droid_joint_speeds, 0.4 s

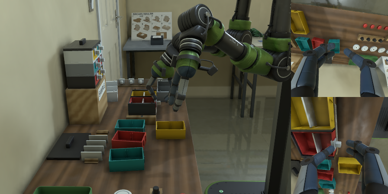R joints -43 1 100 -29 -66 -138, 460 51 94, 11 1 -99, -99 -8 -11, 28, tips 0 -21 143, 12 24 147, -12 24 147. L joints 26 -6 130 -30 -93 -120, 408 425 216, 25 0 -97, -2 100 -1, 21, tips 0 19 145, 12 -19 147, -12 -19 147. Torso joints 667. Base. Camera 438 1246 542, 6 -93 -35, -100 -6 -3

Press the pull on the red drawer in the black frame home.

[0.00, 0.01, 0.06, 0.01, -0.07, -0.02, 0.66, 0.000, -0.017, 0.003, 0.000, 0.003, 0.000, 0.000, 0.005, 0.000, 0.00, 0.00, 0.00, 0.00, 0.00, 0.00, 0.83, 0.000, 0.000, 0.000, 0.000, 0.000, 0.000, 0.000, 0.000, 0.000, 0.000, 0.000, 0.000, 0.000]
